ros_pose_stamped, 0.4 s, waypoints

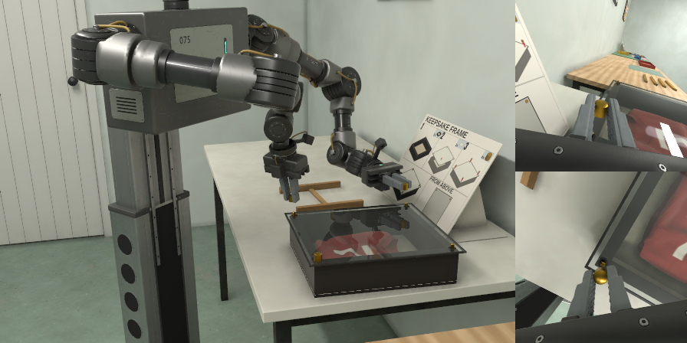R 283 140 144, 1 22 -98, 100 -4 0, 17. L 492 371 147, 88 -48 -3, -48 -88 -2, 17. Base. Camera 1066 -993 639, -59 75 -29, 79 61 -4
right_pose: {position: {x: 0.2827, y: 0.1398, z: 0.1436}, orientation: {x: -0.718, y: -0.687, z: -0.080, w: 0.078}}
right_gripper: {position: 0.0173}
left_pose: {position: {x: 0.4925, y: 0.3714, z: 0.1470}, orientation: {x: 0.693, y: -0.184, z: 0.678, w: 0.164}}
left_gripper: {position: 0.0168}
base: {forward: 0.0000, left: 0.0000, turn_left: 0.000}

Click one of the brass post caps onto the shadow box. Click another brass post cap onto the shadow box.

right_pose: {position: {x: 0.2833, y: 0.1448, z: 0.1347}, orientation: {x: -0.710, y: -0.695, z: -0.079, w: 0.079}}
right_gripper: {position: 0.0118}
left_pose: {position: {x: 0.4988, y: 0.3713, z: 0.1251}, orientation: {x: 0.687, y: -0.165, z: 0.688, w: 0.164}}
left_gripper: {position: 0.0110}
